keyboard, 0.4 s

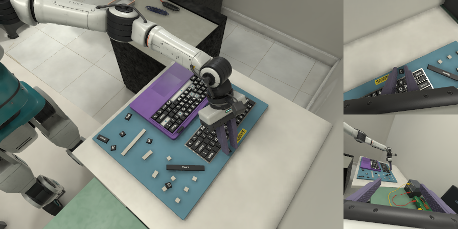R -424 442 -29, 93 19 31, 35 -29 -89, 128. L 164 666 277, 25 88 -39, -84 0 -54, 23. Base. Camera 1559, -2 86 51, 100 2 0

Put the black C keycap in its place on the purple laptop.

L> f11 q1
